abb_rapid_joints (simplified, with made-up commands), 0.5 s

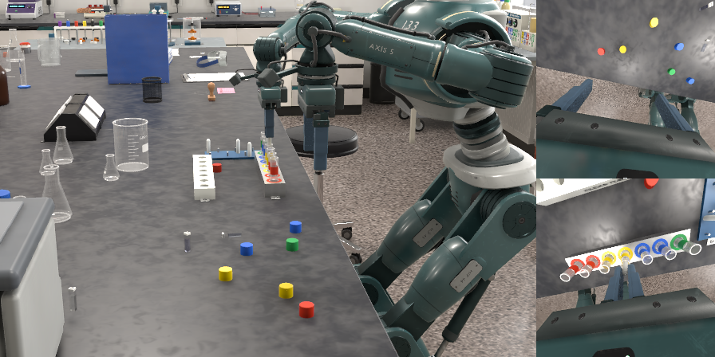R joints 93 56 -101 118 -92 82 -117, 394 -220 125, -1 0 -100, -1 -100 0, 10. L joints 109 83 -95 101 96 -103 18, 387 458 253, 0 -1 -100, -1 -100 1, 110. Torso joints 302. Base. Camera 600 1770 613, -10 -95 -29, -99 10 0
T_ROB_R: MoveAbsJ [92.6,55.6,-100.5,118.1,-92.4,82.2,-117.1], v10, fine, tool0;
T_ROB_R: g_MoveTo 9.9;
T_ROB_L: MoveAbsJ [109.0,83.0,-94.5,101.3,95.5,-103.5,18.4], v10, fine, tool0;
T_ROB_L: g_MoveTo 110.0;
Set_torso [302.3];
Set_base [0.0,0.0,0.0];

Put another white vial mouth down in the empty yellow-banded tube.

T_ROB_R: MoveAbsJ [90.5,55.3,-101.5,117.6,-94.7,80.3,-116.9], v40, fine, tool0;
T_ROB_R: g_MoveTo 7.0;
Set_base [-0.1,0.2,0.0];
